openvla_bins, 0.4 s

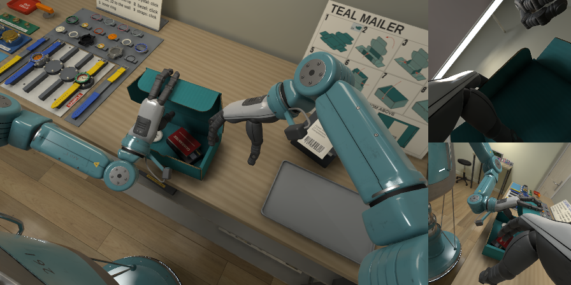R 37 13 541, -16 75 64, -84 -44 30, 75, tips 15 1 125, 21 92 125, 4 91 125. L -102 -114 645, 37 -61 70, -14 71 69, 96, tips 15 12 123, 22 -105 125, 4 -106 125. Base. Camera 652, 4 -52 -86

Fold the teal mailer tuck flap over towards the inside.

128 128 128 128 128 128 199 128 128 128 128 128 128 128 128 128 88 115 85 128 128 128 226 128 119 130 127 128 129 128 138 128 128 128 128
